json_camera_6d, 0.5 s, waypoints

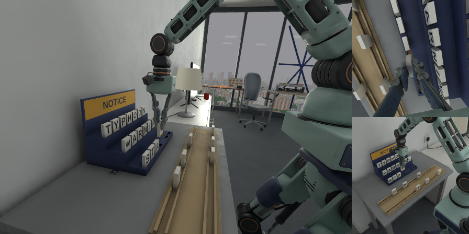R -61 26 610, -6 96 27, -97 -12 20, 11. Base. Camera 312, 6 -96 -28
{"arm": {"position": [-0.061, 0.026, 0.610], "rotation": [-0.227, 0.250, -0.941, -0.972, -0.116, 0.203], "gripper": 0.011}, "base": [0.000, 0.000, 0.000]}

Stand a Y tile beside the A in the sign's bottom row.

{"arm": {"position": [-0.062, 0.044, 0.615], "rotation": [-0.226, 0.250, -0.941, -0.972, -0.115, 0.203], "gripper": 0.000}, "base": [0.000, 0.000, 0.000]}
